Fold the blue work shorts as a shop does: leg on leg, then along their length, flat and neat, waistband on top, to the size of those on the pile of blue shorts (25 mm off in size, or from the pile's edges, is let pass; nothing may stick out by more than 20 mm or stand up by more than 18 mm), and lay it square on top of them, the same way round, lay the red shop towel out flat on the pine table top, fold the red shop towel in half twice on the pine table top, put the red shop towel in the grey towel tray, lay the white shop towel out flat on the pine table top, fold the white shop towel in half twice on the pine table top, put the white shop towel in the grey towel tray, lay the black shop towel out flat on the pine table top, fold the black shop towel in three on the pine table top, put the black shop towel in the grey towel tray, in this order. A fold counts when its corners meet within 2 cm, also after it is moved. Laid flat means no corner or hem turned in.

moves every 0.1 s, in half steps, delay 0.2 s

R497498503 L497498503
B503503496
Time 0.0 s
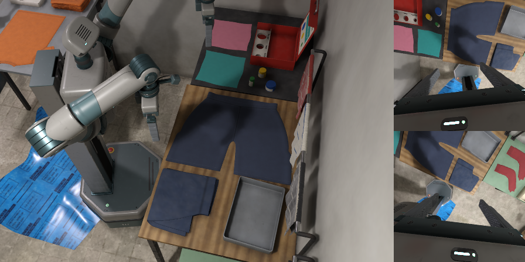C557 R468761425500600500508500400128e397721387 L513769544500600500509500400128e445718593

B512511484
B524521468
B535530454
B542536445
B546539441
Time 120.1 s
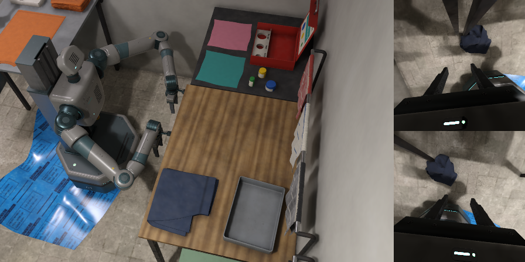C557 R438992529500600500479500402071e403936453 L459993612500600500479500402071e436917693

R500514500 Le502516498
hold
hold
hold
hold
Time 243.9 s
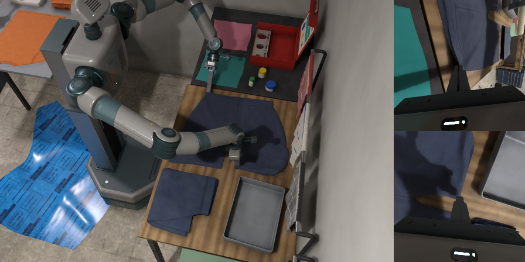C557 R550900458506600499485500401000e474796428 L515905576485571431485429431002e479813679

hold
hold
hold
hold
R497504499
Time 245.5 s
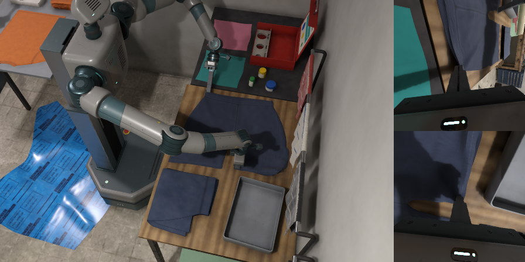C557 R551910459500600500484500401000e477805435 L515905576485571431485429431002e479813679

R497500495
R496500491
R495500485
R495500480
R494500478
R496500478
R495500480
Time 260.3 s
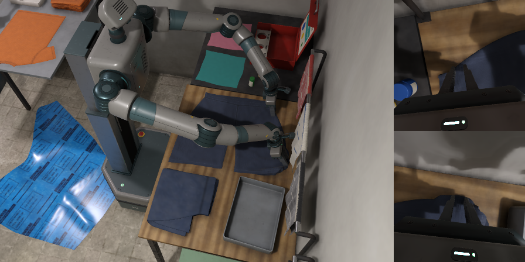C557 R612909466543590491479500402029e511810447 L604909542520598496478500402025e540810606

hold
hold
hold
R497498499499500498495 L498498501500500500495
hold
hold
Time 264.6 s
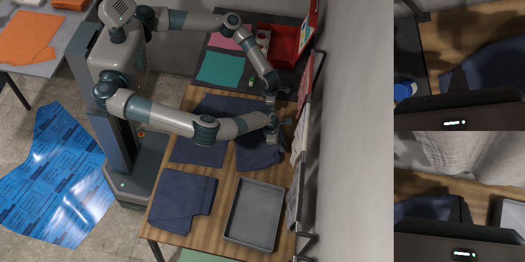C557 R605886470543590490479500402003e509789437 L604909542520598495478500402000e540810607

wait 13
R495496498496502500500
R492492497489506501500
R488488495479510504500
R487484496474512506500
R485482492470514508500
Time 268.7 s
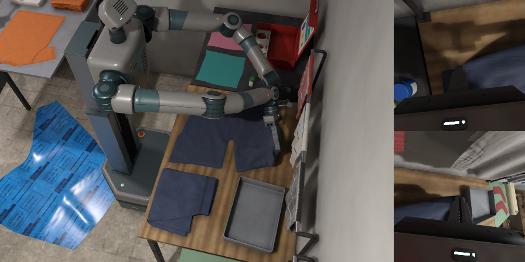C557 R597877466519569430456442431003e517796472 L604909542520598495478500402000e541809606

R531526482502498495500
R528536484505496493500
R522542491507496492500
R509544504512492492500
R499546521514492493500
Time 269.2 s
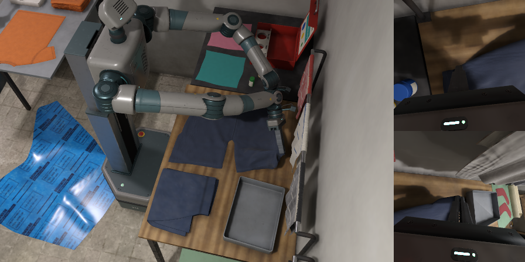C557 R603883463522570432456445429003e516803475 L604909542520598495478500402000e541809606

R494542532517490494500
R489542541518490496500
R487538545521490496500
R485538546522488496500
R483536547522488496500e496504470
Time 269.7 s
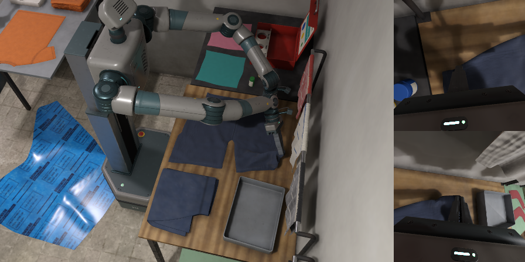C557 R603892469529576442459455421003e516805469 L604909542520598495478500402000e541809606

R482534545521488496500e496504475
R484528539519490497500e497504481
R486520530514494497500
R490510516508496498500
hold
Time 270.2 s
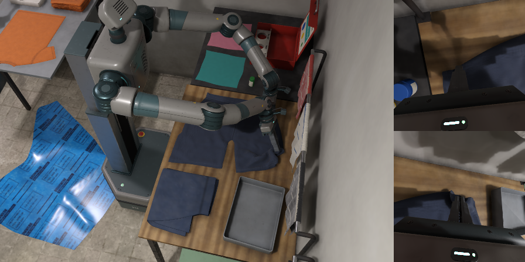C557 R600899478535582455464468412003e515805463 L604909542520598495478500402000e541809606

hold
hold
R498494496506498499500 L497494499
R501490493513494498500 L497488499
R504484487518490496500 L497482499
R507482483522488496500 L497480499502500499512
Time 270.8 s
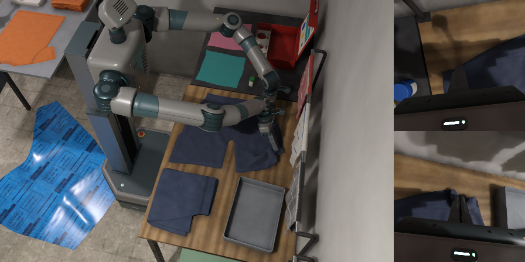C557 R600900479536583458465470411003e515804460 L604909542520598495478500402000e541809606

R508480480526486494500 L496482497
R510478479527486496500 L496486497500500500522
R509480478529486495500 L496490496
R508482476527486496500 L493492495500500500510
R505484479522488496500 L492494493
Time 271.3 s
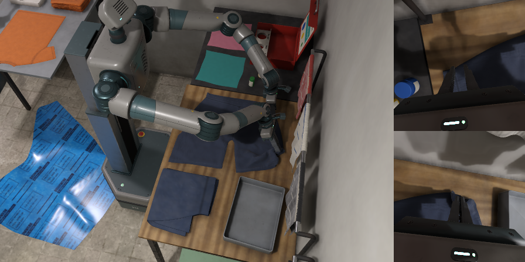C557 R602896476542587475472486405003e511801444 L604906542520598496478500402034e541808607

R503488483518490496500
R502490490 L496496496
hold
hold
hold
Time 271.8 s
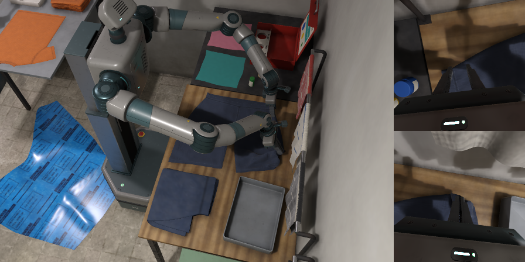C557 R604894472546588490479500402003e507800435 L603906541520598496478500402044e541807607

hold
hold
L497502495
L498506487
L498510483
L497508481
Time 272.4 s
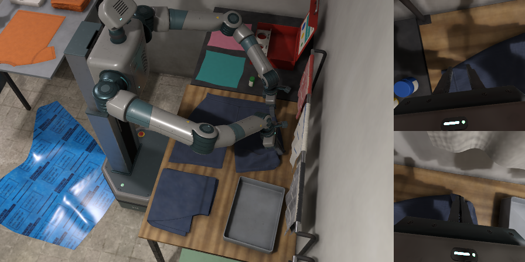C557 R604894472546588490479500402003e507800435 L603906540520598496478500402044e541808606

L497506486
hold
hold
hold
hold
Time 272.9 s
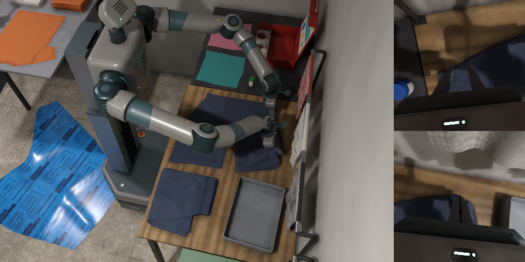C557 R604894472546588490479500402003e507800435 L603908537520598496478500402044e541809603

hold
L496502502
L496506502
L496510502
L498508501
L497506499
hold
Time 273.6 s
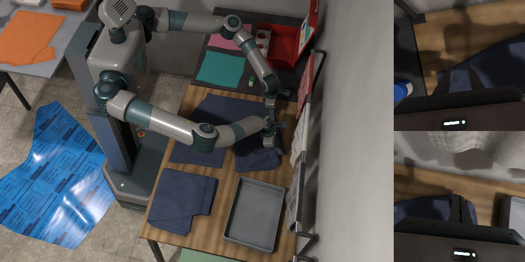C557 R604894472546588490479500402003e507800435 L603909538520598496478500402044e541810603

hold
L497500499500500500493
L497502499
hold
hold
L498502501499500498496
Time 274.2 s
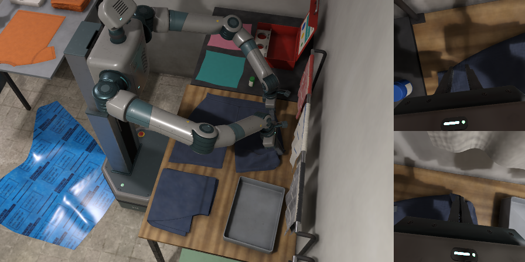C557 R604894472546588490479500402003e507800435 L603909537520598496478500402037e541810603

hold
hold
hold
hold
L498502501500500500494
hold
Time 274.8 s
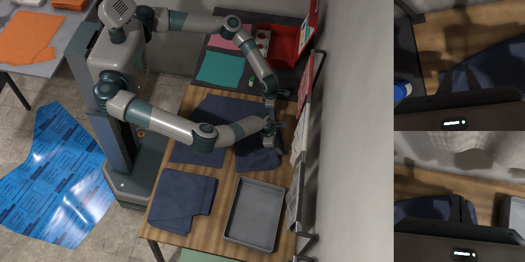C557 R604894472546588490479500402003e507801435 L603909537521598496478500402033e541810603

hold
hold
L497502499500500500495
hold
hold
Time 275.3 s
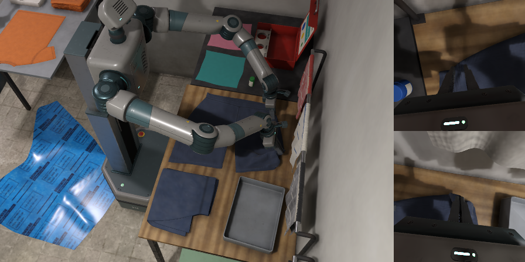C557 R604894472546588490479500402003e507801435 L603909538521598496478500402023e541810603

hold
L497502499498500501495
hold
hold
hold
L496502502500500500495
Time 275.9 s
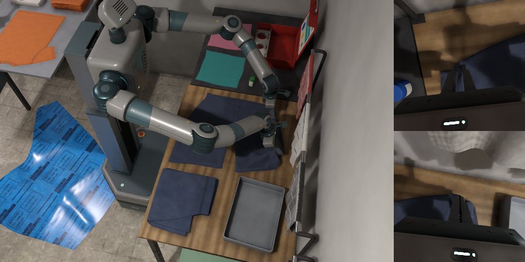C557 R604894472546588490479500402003e507800435 L603909537520598496479500402018e541810603

hold
L498502501500500500495
hold
hold
hold
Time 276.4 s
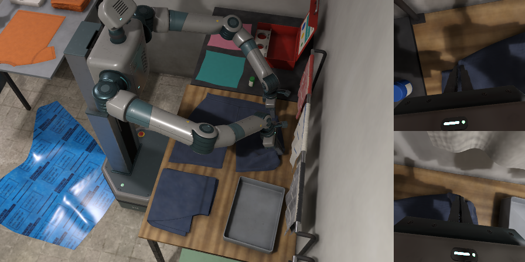C557 R604894472546588490479500402003e507800435 L603909537520598496478500402009e541810603

L497502499500500500497
hold
hold
hold
hold
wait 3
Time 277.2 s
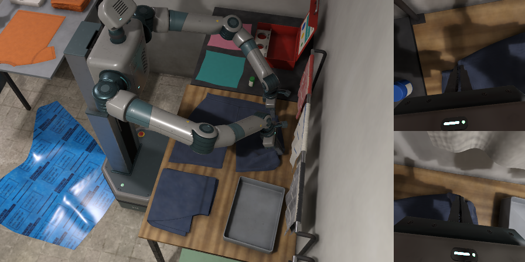C557 R604894472546588490479500402003e507801435 L603909537520598496478500402007e541810603

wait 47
R497494499499500498500 L496490500499500498500
R497488499e502492504 L494472501498500496500
R496474497498500496500e498482496 L491450500499500494500
R496462496500500496500e498476492 L487430502498500492500
R493450495 L481420503498500492500
R493442495500500496500 L477416503497500490500e502446535
R487434497499500494500 L470420504496498488500
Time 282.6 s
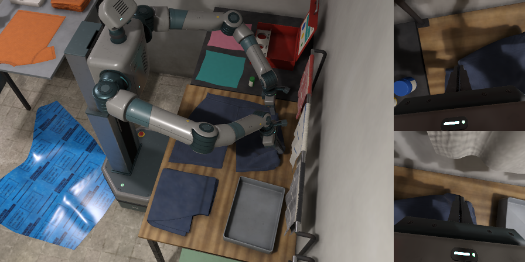C557 R604889471548587490479500402003e507796433 L602900537524597495478500402005e541804608

R481428498498500492500 L469426504497500486500
R468426503498500492500 L467436505496500484500
R460426504499500494500 L467446505496500484500
R452430506499500494500e480452470 L466454504497500486500
R448432508499500494500 L467456505498500487500
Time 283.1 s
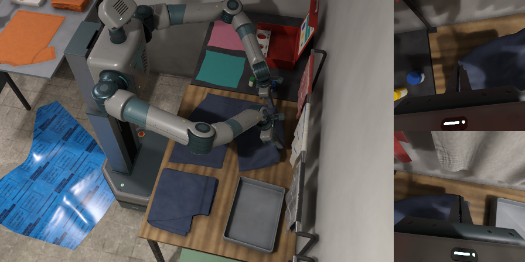C557 R599875471552585489479500402003e503787426 L596885538534594492478500402005e540794617

R445434510499500494500 L464460504498500487500
R442438509499500494500 L462460505497500486500e495482525
R440438510498500492500 L461460506496500484500e493480526
R440440510497500490500 L458460505496500484500
R436444512497500490500 L457462508496500482500
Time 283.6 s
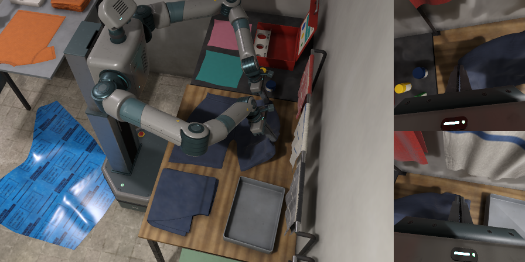C557 R589862473556582488479500402003e498777419 L589877539544590491479500402005e539789624

R436444512497500490500 L454462507496500482500
R435446513497500490500e479468479 L455464509496500482500
R433450513497500490500e480468483 L453468508496500482500
R430454513497500490500 L451470509496500482500
R428460513497500490500 L449472510497500481500
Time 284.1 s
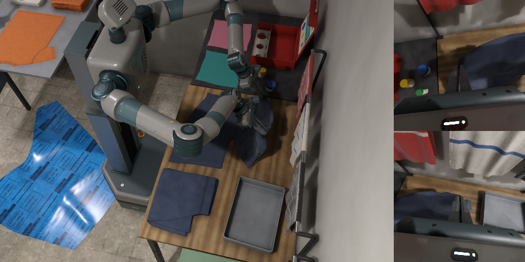C557 R576851475562577487479500402003e493771414 L580870541555583488478500402005e537787630

R425462515499500489500 L449474510497500481500e496504511
R425466515498500487500 L449478510497500481500e498506505
R423468516498500487500 L449480510496500479500e499510503
R423472516496500487500 L447480511495498480500
R421476517496500488500 L445484512495498480500
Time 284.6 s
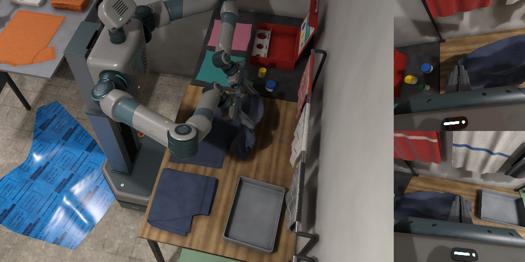C557 R561843478569571486479501402003e490767411 L570865543565574486478500402005e536788633

R424478518496500488500e506492513 L447484511496500482500
R434484515497500490500 L455488509497500486500
R450490512498500492500 L465492506498500487500
R470494506 L479494504
hold
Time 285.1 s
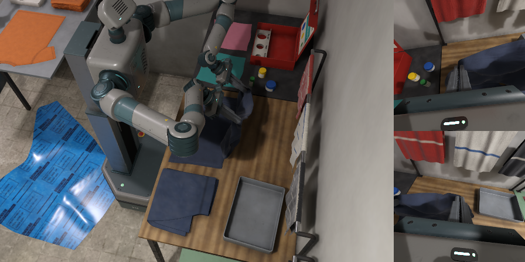C557 R547839481574565484479500402003e491766413 L560862545574565484479500402005e536793632

hold
R496498500
hold
hold
hold
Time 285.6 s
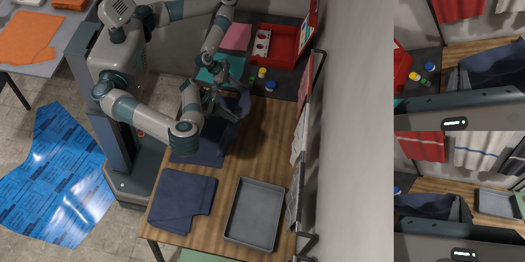C557 R545839482575565484479500402003e491766413 L559862545575564484479500402005e536794632

hold
hold
R500498500 L500498500 B499500500
R504498498 L502498499 B498500500
R505498497 L506498499 B496500500
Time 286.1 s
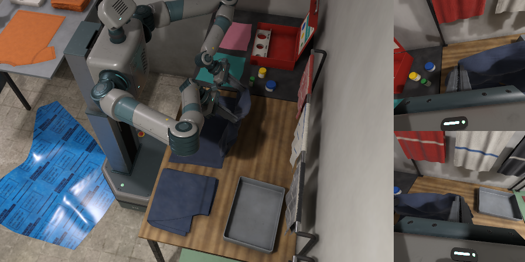C557 R545839482575565484479500402003e491766413 L559862545575564484479500402005e536794632

R508498498 L508498498 B495500500
R508498498 L510498497 B494500500
R513498498 L512498496e501492497 B494500500
R516498496 L516498496 B493500500
R518498496 L518498496 B491500500
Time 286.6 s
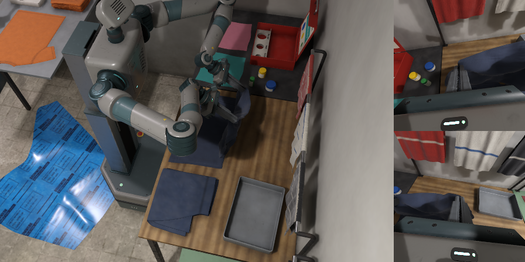C557 R545839482575565484479500402003e488766413 L559862545575564484479500402005e534793633

R520498495 L520498495 B490500500
R520496495 L520496495 B489500500
R524496495e498498501 L524496495 B489500500
R526498494 L528498493 B488500500
R530498494 L530498494 B487500501
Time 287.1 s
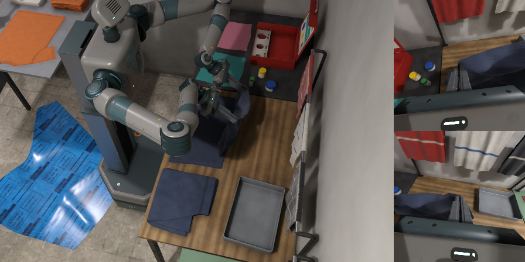C557 R544839482575565484479500402003e483767414 L559862545575564484479500402005e529792634

R530498494 L532498493 B486500501
R532496493 L532496493e503492496 B485500500
R532496493 L532496493 B485500500
R534496492 L534496492 B484500500
R536498491 L536498491 B484500500
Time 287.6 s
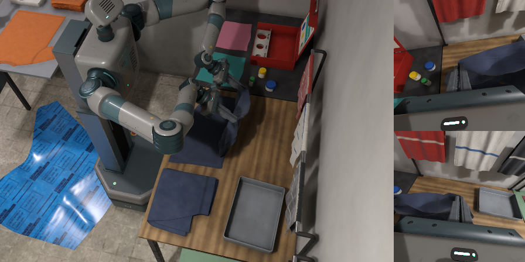C557 R544839482574565484479500402003e476766415 L559862545575564484479500402005e522791635

R538498492e503504501 L538498490 B483500500
R538498490e503500505 L538498490 B483500500
R538498492 L540498491 B482500500
R540496491 L540496491e504494489 B482500500
R540496491 L540496491 B482500501
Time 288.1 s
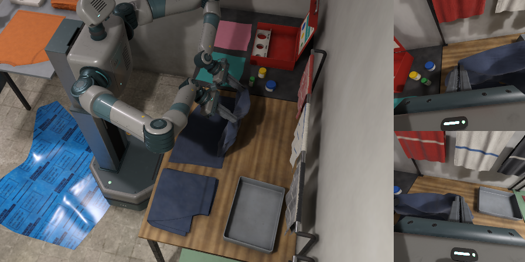C557 R544839482575565484479500402003e468767417 L559862545575564484479500402005e514791636

R542496490 L540496491 B482499501
R541500488 L542500490 B482499500
R541498489 L542498490 B482500500
R539498489501500497500 L541498488 B482501500
R540496491e506512504 L540496491e504496485 B482500500
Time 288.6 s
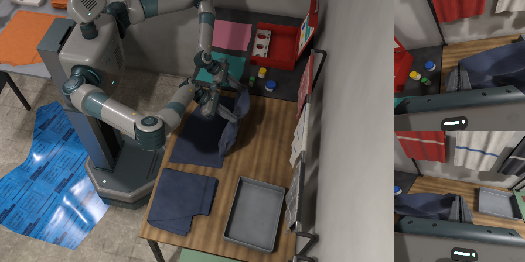C557 R544839482574565484479500402003e460767420 L558862545575564484479500402005e505790636

R539496494e508502512 L540496491e505496484 B482500500
R539496489e508500512 L540496491e507496483 B483500500
R538496490e509500513 L538498492e505500484 B483500500
R538496492e511506513 L538496492e505500484 B483500500
R537498493 L537496493e505502487 B483500501
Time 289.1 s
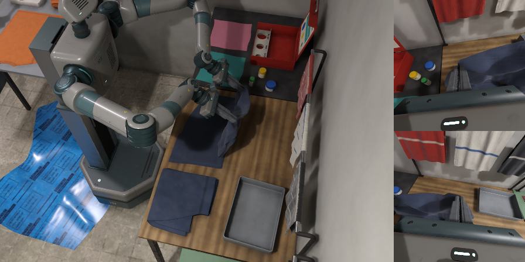C557 R544839482575564484479500402003e452768424 L558862545575564484479500402005e497789635

R534496492 L534496492e505502482 B485500501
R534496492 L534498492e505502479 B485500500
R533500490 L533500490 B486500500
R531498491500500500500 L532496493 B486500500
R528496493 L529494495 B487499500
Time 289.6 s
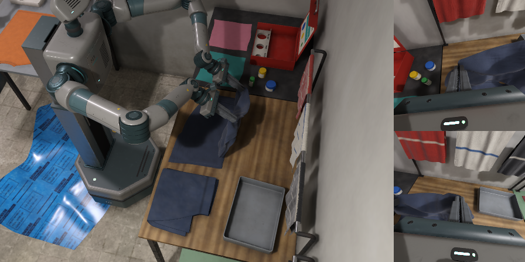C557 R544839482575564484479500402003e446769427 L559863545575564484479500402005e490789634

R526496494 L526496494 B488500500
R524496495 L523498493 B489500500
R522498496 L523498493 B490500500
R521500497 L522498496 B491500500
R518498496 L518496496 B492500500
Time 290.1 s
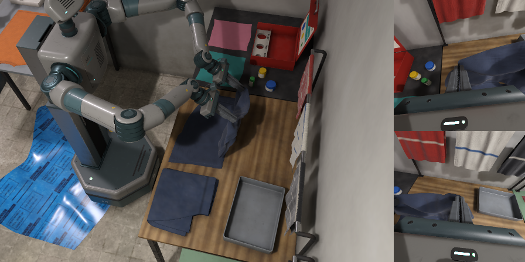C557 R544839482575564484479500402003e441770430 L559862545575564484479500402005e484790633

R516496496 L516496496 B493500500
R513496498e511500513 L513498498 B493500500
R510496497 L510498497 B495500500
R508496498 L508498498 B496500500
R505498497 L505498497 B497500501
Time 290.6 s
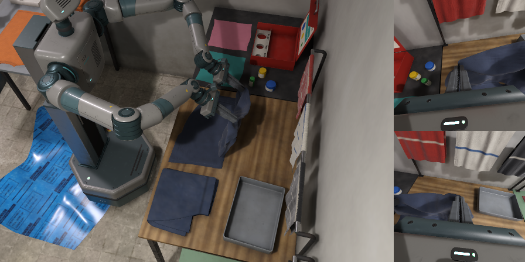C557 R544839482575564484479500402003e439770432 L559862545575564484479500402005e481790632

R504500498
L500496500
hold
hold
hold
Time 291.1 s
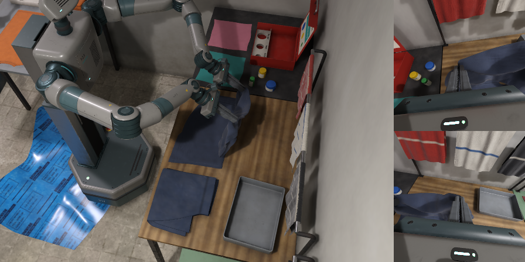C557 R545839482575564484479500402003e439770433 L559862546575564484479500402005e480790632

hold
hold
hold
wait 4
R487500500500500496500 L491500500500500496500
R472504498498500492500 L485502501498500492500
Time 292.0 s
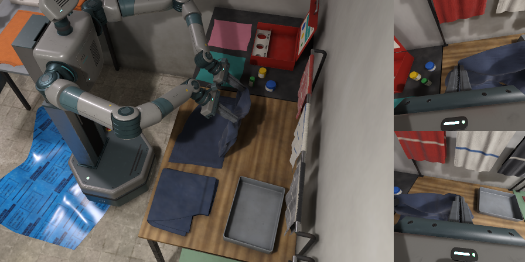C557 R545839482575564484479500402003e439770433 L559862546575564484479500402005e480790632

R456512497497500486500 L476506501497500486500
R447518497495500480500 L470510503495500480500
R447528501495500476500 L466514503495500476500
R450536507495500476500e497550486 L465520506495500476500
R457542508495500476500 L466524508495500476500
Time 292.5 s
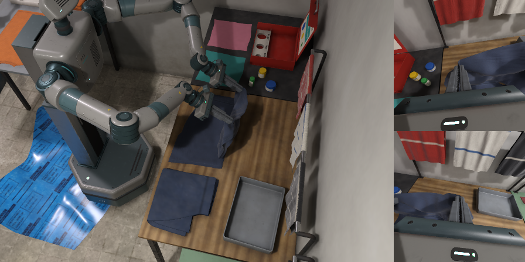C557 R537842482581556483479500402003e436775428 L555864546581556483479500402005e480795634

R462546510495500476500 L466528508495500476500e492556511
R464550509496500478500 L463532507496500478500e491558504
R464552509497500479500 L463534507496500478500e490558503
R462552510497500481500 L463536507496500482500e490554503
R461552510497500484500 L464534509497500486500
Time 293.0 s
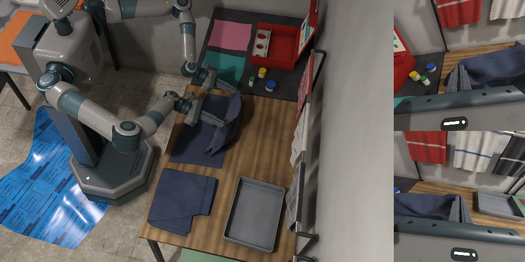C557 R530852483589542481479500402003e436787427 L548870547589542481479500402005e478807637

R458548510497500486500 L464532509496500488500
R453546510497500486500 L464530509497500490500
R452546510498500487500e502554508 L464530509498500492500
R452544510496500488500 L465526506499500494500
R460536509498500492500 L471522505499500494500
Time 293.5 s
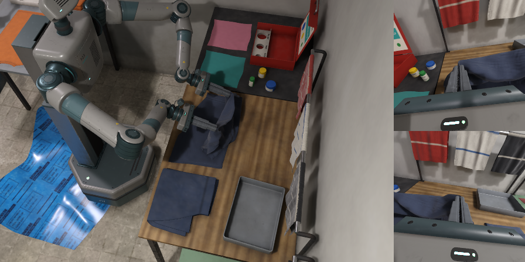C557 R521863485593532480479500402003e437800427 L541877549592534480479500402005e476816638

R468528507497500495500 L478516504
R479514503 L487508504e498508496
L492502502
hold
hold
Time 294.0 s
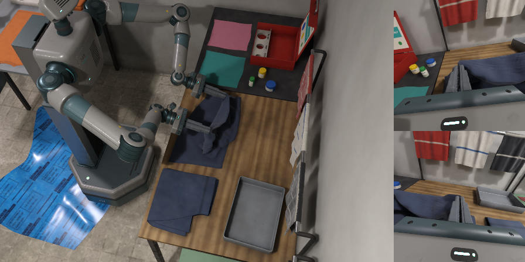C557 R515868487594527480479500402003e437807429 L537881550593531480479500402005e475820638

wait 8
R492504502501500497500 L494502501
R482510504 L488506504
R470518506500500496500 L480512505
R461522508499500494500e498534510 L476516505
R458526510498500492500 L472518507
